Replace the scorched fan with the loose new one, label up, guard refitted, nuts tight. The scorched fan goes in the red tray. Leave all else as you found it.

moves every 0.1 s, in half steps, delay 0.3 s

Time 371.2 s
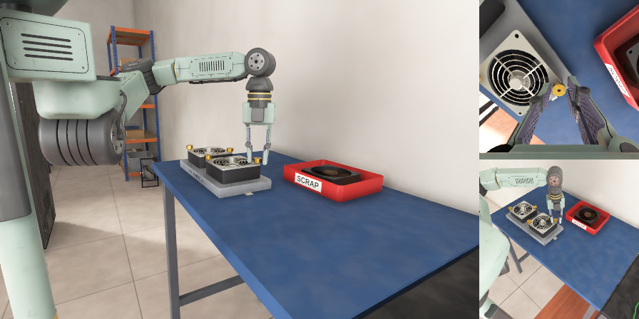C514 R514540428500600500600500495029e428486455

R500500498500482500500
R500500500500548500500e507526511
R500500500500596500500
R500500500500620500500
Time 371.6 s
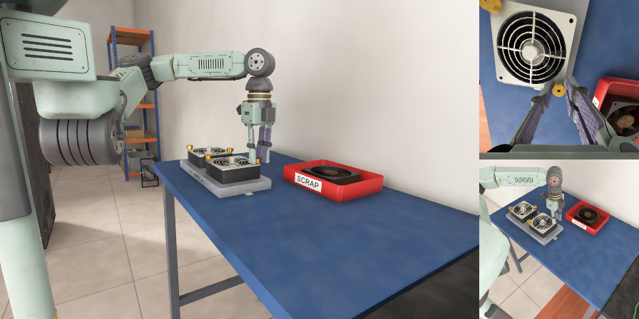C514 R514540428500600500577500564022e427482453

R500500500500622500500
R500500500498624500500
R500500500498620500500e503522506
R500500500500622498500
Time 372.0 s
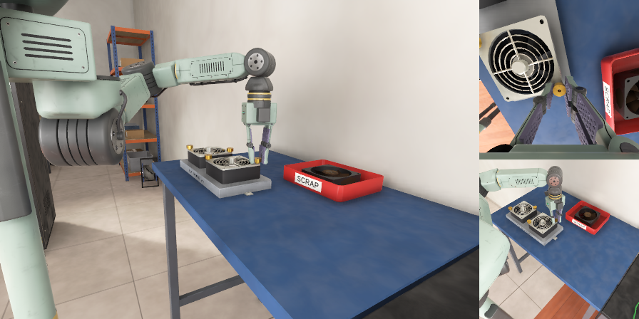C514 R514540428500600500599500514020e429489456

R500500500500624498500e500504500
R500500500500622500500e500500500
R500500500500620500500e498492498
R500500500498622500500e500498500
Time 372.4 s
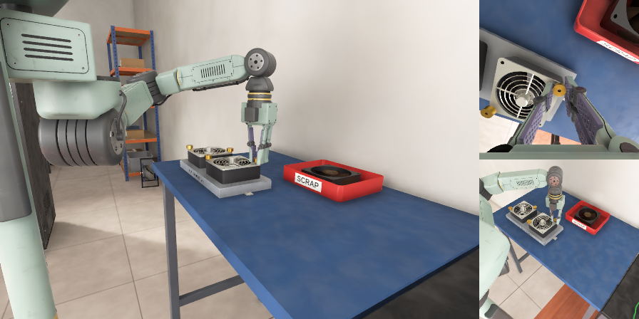C514 R514540429500600500573500432020e430495458

R500500500498622500500e502506502
R500500500500620498500e500502500
R500500500500624498500e500502500
R500500500500624500500e496496500
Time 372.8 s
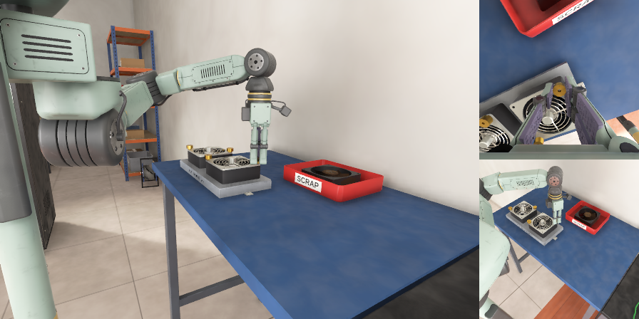C514 R514540429500600500493500400020e430495458

R500500500500622500500e500498500
R500500500500622500500e496496500
R500500500500620500500
R500500500500624498500e498500500
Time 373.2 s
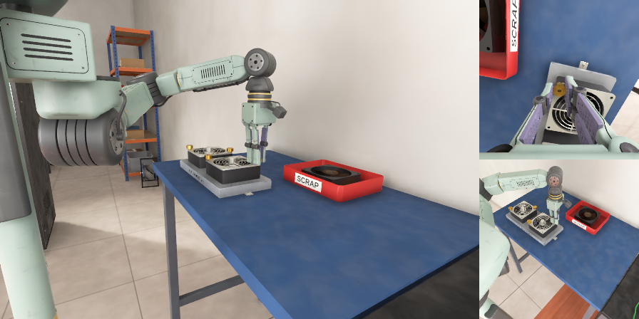C514 R514540428500600500418500443020e430495458

R500500500498622498500e498500500
R500500500500624498500e496490498
R500500500500624500500e500504502
R500500500500620500500e498498500
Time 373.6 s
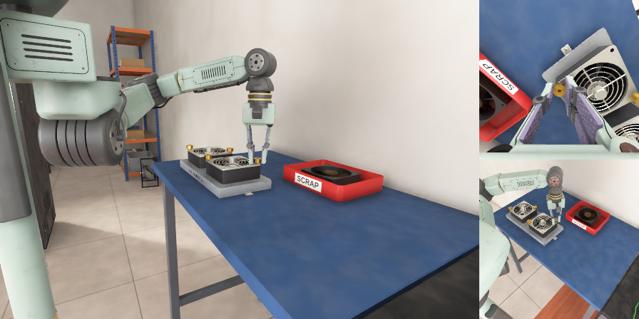C514 R514540428500600500404500526020e430496458

R500500500500614498500e498502500
R500500500500574498500
hold
hold
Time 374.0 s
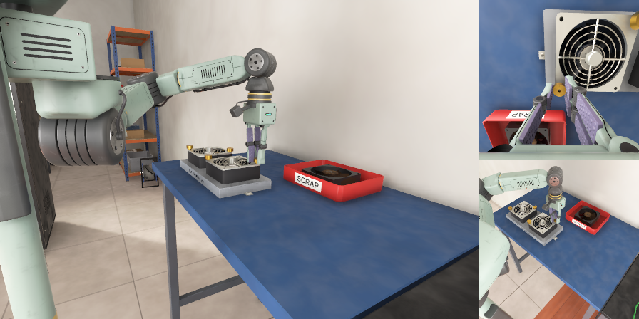C514 R514540428500600500460500592020e430495458

hold
R500498500500498500510
R500498500500488500509
R500496500500448500500
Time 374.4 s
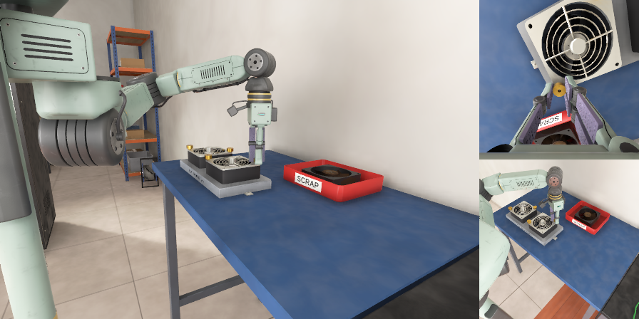C514 R514540428500600500492500600020e430496458

R500498500500404500500
R500500500500382500500e487452485
R500500500498380502500
R500500500498380500500e493476491
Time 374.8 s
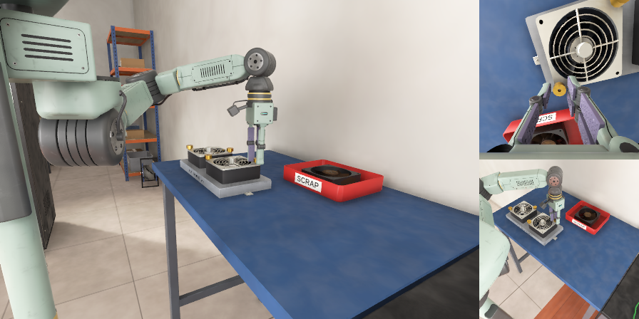C514 R514539428500600500466500594029e430494458

R500500502500376500500e496488496
R500500500500376500500e500504502
R500500500500378502500e500494498
R500500500500380500500e502502500
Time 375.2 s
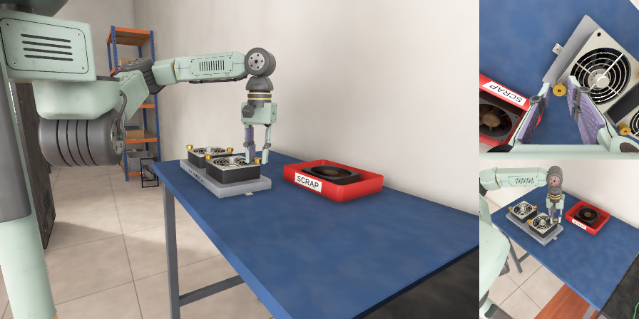C514 R514540428500600499406500535029e428486455

R500500502500378500500e500502500
R500500500500376500500e500506502
R500500500500376502500e500496498
R500500500500378502500e500498500
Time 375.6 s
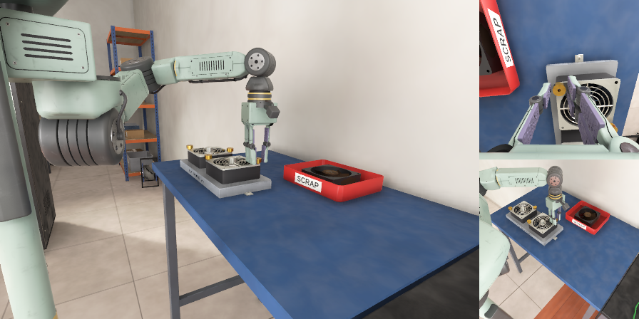C514 R514540428500600500413500450029e428485455

R500500500500378500500e500504502
R500500500500376500500e500500500
R500500500500376500500e500498498
R500500500500376502500e500494498
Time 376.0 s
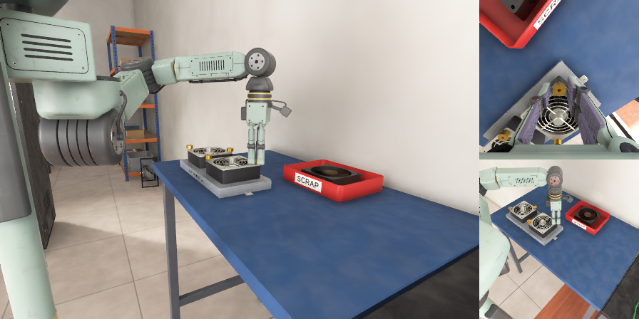C514 R514540428500600499485499401029e428485455

R500500500500378502500e502506502
R500500500500378500500e500502500
R500500500500378500500e500506502
R500498500500380502500e500494498
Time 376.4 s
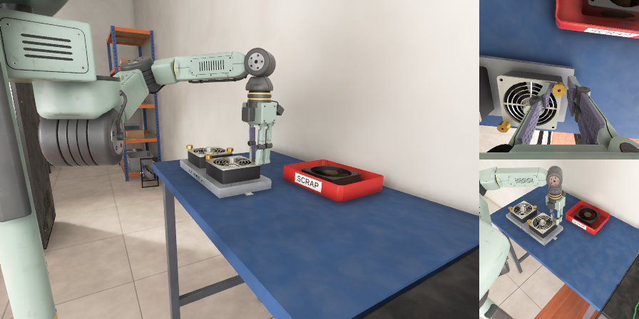C514 R514540428500600499567500426029e428485455

R500500500500376502500e502500500
R500500500500378502500e496488496
R500500500500384500484
R500500500502428500500
